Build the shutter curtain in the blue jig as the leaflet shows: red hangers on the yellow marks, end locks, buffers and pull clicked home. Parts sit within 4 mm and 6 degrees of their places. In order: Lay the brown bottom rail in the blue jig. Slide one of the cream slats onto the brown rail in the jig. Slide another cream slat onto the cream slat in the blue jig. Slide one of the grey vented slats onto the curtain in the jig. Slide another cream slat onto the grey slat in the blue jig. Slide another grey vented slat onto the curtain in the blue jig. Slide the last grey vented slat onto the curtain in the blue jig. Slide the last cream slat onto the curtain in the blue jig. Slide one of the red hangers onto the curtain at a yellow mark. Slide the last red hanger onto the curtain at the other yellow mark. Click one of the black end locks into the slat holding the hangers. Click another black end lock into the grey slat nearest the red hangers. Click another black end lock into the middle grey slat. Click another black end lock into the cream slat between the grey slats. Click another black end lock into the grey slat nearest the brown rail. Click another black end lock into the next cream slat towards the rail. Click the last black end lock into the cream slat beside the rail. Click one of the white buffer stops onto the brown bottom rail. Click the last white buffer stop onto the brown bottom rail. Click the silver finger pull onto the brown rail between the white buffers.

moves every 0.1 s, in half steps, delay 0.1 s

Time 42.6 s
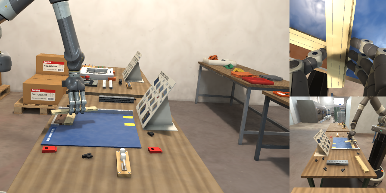C514 R417619637504600501536499407046t500465675i530534678m500534678r470534678e375459642

R517504410498598498500e516514488
R517504410498596498500e520520490
R519506410498596498500e524528502
R519510412498596500500e530536506
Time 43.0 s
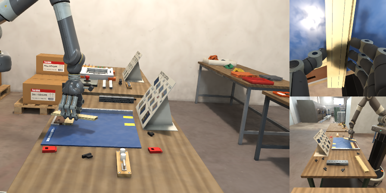C514 R421620617504600497461499408046t500465675i530534678m500534678r470534678e379463640

R517512414498594500500e534542508
R517514416498592498500e534546506
R513514430498576498500e530544504
R509516450498556500500
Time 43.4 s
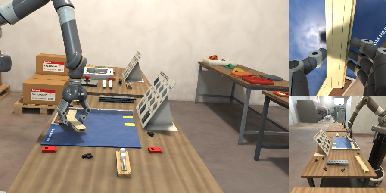C514 R425623597501600495409498459046t500465675i530534678m500534678r470534678e386472641

R506526474498534500500
R502534496498516500500
R498530510
R498518516500500498500
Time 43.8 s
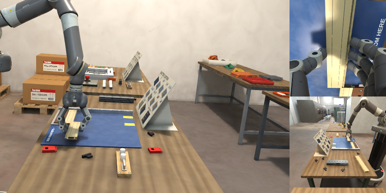C514 R426628591498600494401498488046t500465675i530534678m500534678r470534678e391480642

R498508510
hold
hold
hold
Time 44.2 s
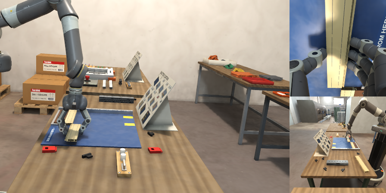C514 R426631592499600494401499488046t500465675i530534678m500534678r470534678e392481642

R500500508
R500502514
R500502516502502500500
R500500518
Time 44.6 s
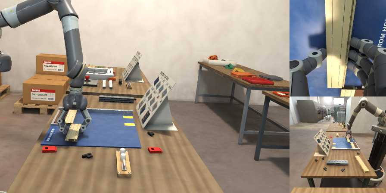C514 R426631594499600494401499488046t500465675i530534678m500534678r470534678e392481643

R498500516500500500500
R498500516
hold
hold
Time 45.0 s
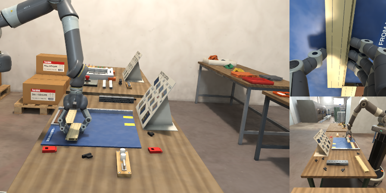C514 R426631598499600495401499489046t500465675i530534678m500534678r470534678e391481645

hold
hold
R500500502t500511498i500493499m500494499r500494499
Rt500504500i500498500m500498500r500498500
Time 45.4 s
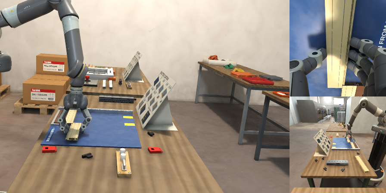C514 R426631598499600495401499489046t500465675i530534678m500534678r470534678e391481645

Rt500499500i500501500m500501500r500501500
R500496500t500498500i500502500m500502500r500502500
R500486494t500497500i500503500m500503500r500503500
R502476484t500496500i500504500m500504500r500504500
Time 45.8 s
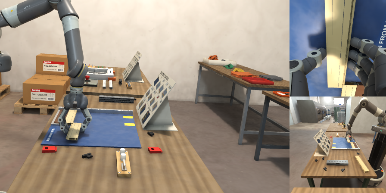C514 R426631598499600495401499489050t500462676i530535678m500536678r470536678e391481645

R508480466498500500500t500493500i500507500m500506500r500506500
R515490446494500500500
R521494422492500498500t500496500
R525494404490500498500m500502500
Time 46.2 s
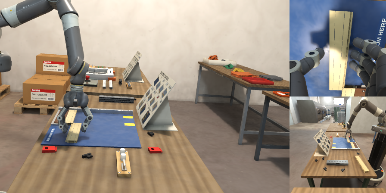C514 R428627589500600492401499489061t500457676i530542678m500541678r470541678e391480643

R527494396488500498500
R527494402488498496500
R525496416490498496500
R521502434492500498500
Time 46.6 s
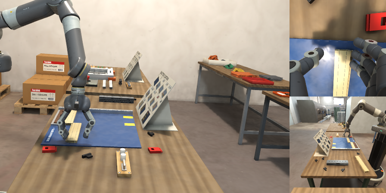C514 R434626566502599484401500488063t500456676i530542678m500542678r470542678e395486635

R522514458
R524522482
R514518506
R502508526
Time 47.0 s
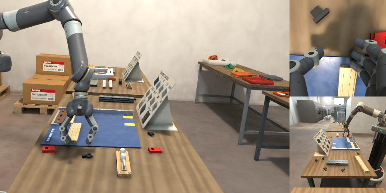C514 R439629558502598482401499488063t500456676i530542678m500542678r470542678e398493631

R495502544502500498500e494484518
R493500560504500500500e492480522
R491502578506500502500
R489502596510500500500
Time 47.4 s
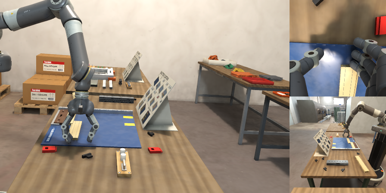C514 R438630570502599484401500488063t500456676i530542678m500542678r470542678e397490635

R487502602510500500500
R489502602510500502500
R489502602512500502500
R489502602512500502500
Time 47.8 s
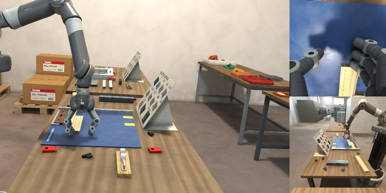C514 R436630592502600491401501488063t500456676i530542678m500542678r470542678e394485645

R489502594510500502500
R491502580508500502500
R493502556508500502500
R496502534
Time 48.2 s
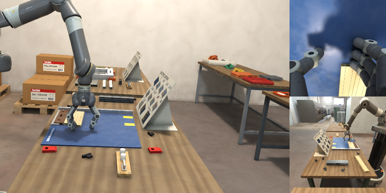C514 R433631612500600498401500489063t500456676i530542678m500542678r470542678e390482653

R498500520
R500500516502500500500
R500500510
hold
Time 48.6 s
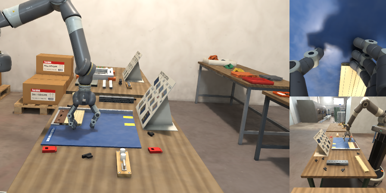C514 R433631617500600499401500488063t500456676i530542678m500542678r470542678e389482655

Rr500501500
hold
R500498502
R500492492
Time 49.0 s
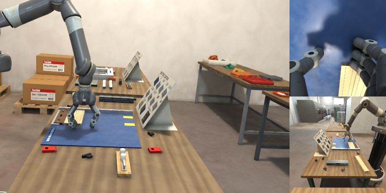C514 R433631617500600500401500488063t500456676i530542678m500542678r470542678e389481655

R500482484500500500500
R500468488500498500500
R500458502500492500500
R496466522500476500500
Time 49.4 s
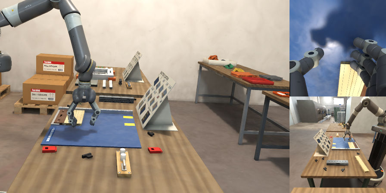C514 R433626615500600500401500487063t500456676i530542678m500542678r470543678e388479654

R494478540500458500500
R491484560500436500500e478470502
R489486578500418502500e476468504
R487488586500408500500
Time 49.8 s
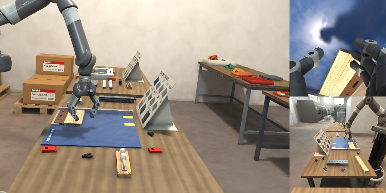C514 R431621625501600500414501449063t500456676i530542678m500542678r470543678e383472655

R485492590500406500500
R487496592500406500500
R487498592500406500500
R487498592500406500500
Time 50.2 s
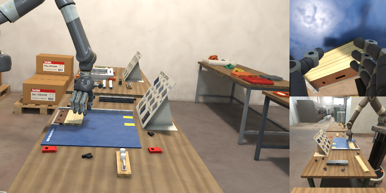C514 R428619646501600500471500404063t500456676i530542678m500542678r470543678e378466658

R485498590500406502500
R485500590500406502500
R487500592500406500500
R487500592502406500500
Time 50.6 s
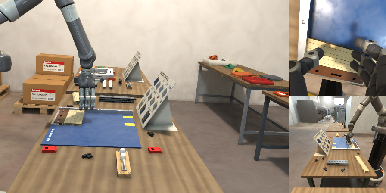C514 R425619666500600499544500410063t500456676i530543678m500542678r470543678e375465662

R487500592502406500500
R487500588500406500500
R487498590500406500500
R485498592500406500500e504512510
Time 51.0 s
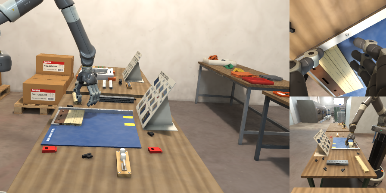C514 R422619687500600500593499464063t500456676i530543678m500542678r470543678e374466666

R485500590500408500500
R487498588500408500500
R487498592500406502500
R485498592500406502500
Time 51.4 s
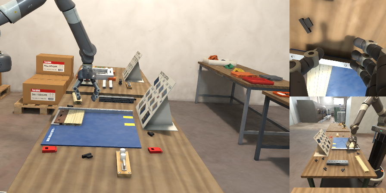C514 R419618707500600499593500536063t500456676i530543678m500542678r470543678e374469669

R487498590502406500500
R487498590502404500500
R487496588500406500500
R487496582500416500500
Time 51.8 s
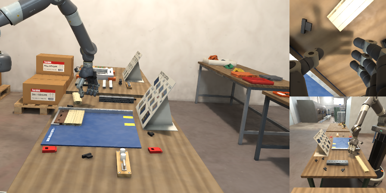C514 R416618728500600500543500590063t500456676i530543678m500542678r470543678e377475673

R487498572502426500500
R491498552502446500500
R496498532500466500500
R498500514500484500500
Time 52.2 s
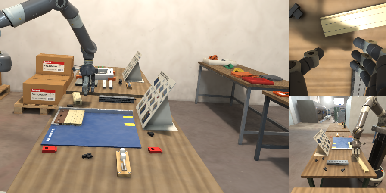C514 R414617742500600500495500600063t500456676i530543678m500542678r470543678e379481678

R500500504
hold
hold
B503500500
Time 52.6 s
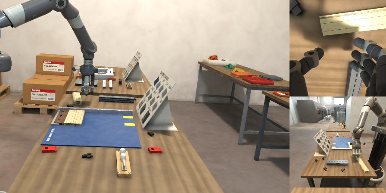C514 R414617743500600500490500600063t500456676i530543678m500542678r470543678e379482679

B513500500
B526500500
R506502502500500500500 B539500500
R504502502 B549500500
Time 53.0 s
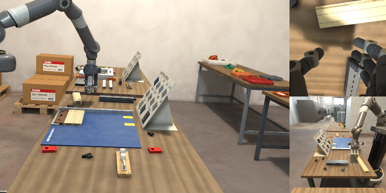C514 R421617746500600500491500600063t500456676i530543678m500542678r470543678e384482681

B555500500
B559500500
B560500500
B556500501
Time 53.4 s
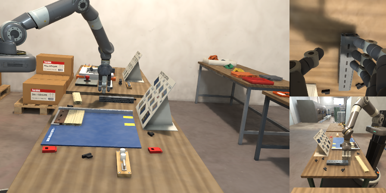C514 R443617758500600500490500600063t500456676i530543678m500542678r470543678e405481692

B549500501
B541500500
B529500500
B516500500
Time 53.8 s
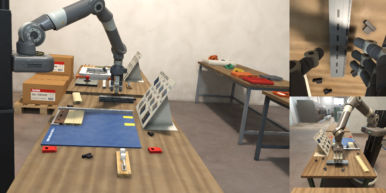C514 R462618768500600500490500600063t500456676i530543678m500542678r470543678e425481703

hold
hold
hold
hold
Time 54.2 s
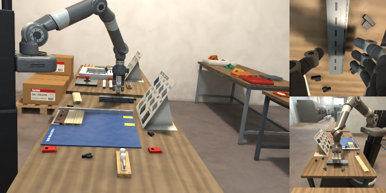C514 R463617768500600500490500600063t500456676i530543678m500542678r470543678e429481704

R496514498500498500500
R490526496
R490538498500498500500
R494544500
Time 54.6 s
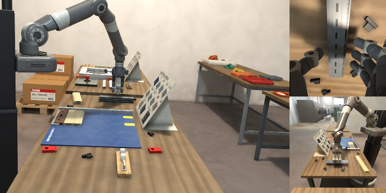C514 R462621768500600500489500599063t500456676i530543678m500542678r470543678e429483705

R496538500
R498524498
R500510498
hold
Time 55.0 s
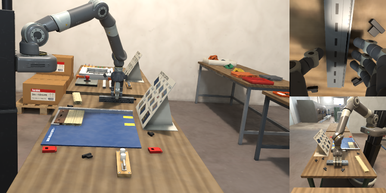C514 R461628768500600500489500599063t500456676i530543678m500542678r470543678e430488707

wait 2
Rt500508500i500491500m500492500r500492500
Rt500502500i500499500m500499500r500499500
Rt500508499i500496499m500496500r500496500
Rt500505500i500494500m500495500r500495500
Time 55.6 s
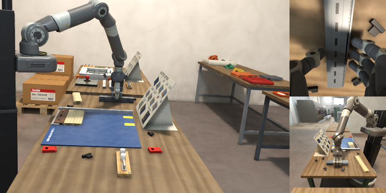C514 R462628768500600500489500599056t500459676i530539678m500539678r470539678e430488707

Ri500495500m500495500r500495500
Rt500504500i500495500m500495500r500495500
Rt500502500i500499500m500499500r500499500
Rt500509498i500496499m500496499r500496499
Rt500516496i500493498m500493498r500493498
Rt500518495i500491498m500492498r500492498
R500492500i500490498m500491498r500491498
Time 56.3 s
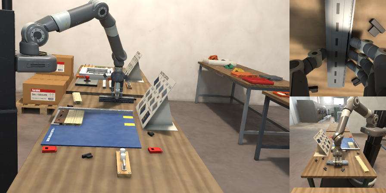C514 R462628768500600500489500599046t500465676i530534678m500534678r470535678e430488707

R500480500i500491498
R500472492500504500500t500515496
R498472480500514500500r500492498
R495478458500530500500m500492498
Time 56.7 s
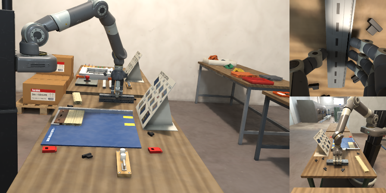C514 R462625767500600500490500600046t500465675i530534678m500534678r470534678e430485706

R491484436500550502500r500492499
R487486414500566502500
R487486394500580502500
R485490384500588502500
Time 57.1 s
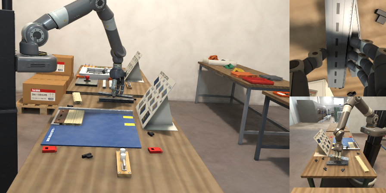C514 R460621754500600500526500596046t500465675i530534678m500534678r470534678e427475700

R483494382500590502500
R483496382500590500500t500514497i500492499m500493499
R483496382500588500500
R483498382500588502500
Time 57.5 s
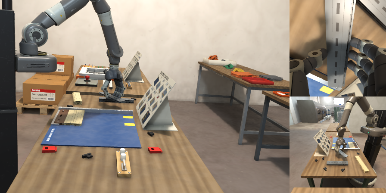C514 R456619727500600501582499557046t500465675i530534678m500534678r470534678e422464692

R485500382500588502500i500492498r500493498
R485500384500590500500t500513496
R483498384500590500500t500512497
R483498382500588500500i500493499r500494499
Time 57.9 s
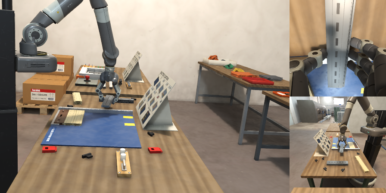C514 R453619701501600502599499490046t500465676i530534678m500534678r470534678e419458683

R483500382500588500500
R483500382498588500500
R483500382498590498500
R483500384500590498500
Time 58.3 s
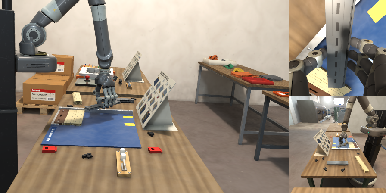C514 R449619674502600501569499428046t500465676i530534678m500534678r470535678e419455671

R483500382500588500500
R485500382498588500500
R485500386498588498500
R483500384498590498500
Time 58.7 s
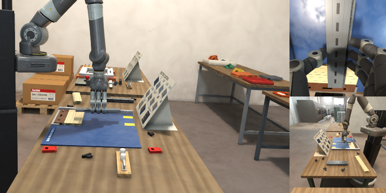C514 R446619648503600499506499400046t500465676i530534678m500534678r470535678e420454657

R483502382498588500500
R485506384498588500500
R485510386496588500500e511518452
R485512386496586500500e517524456
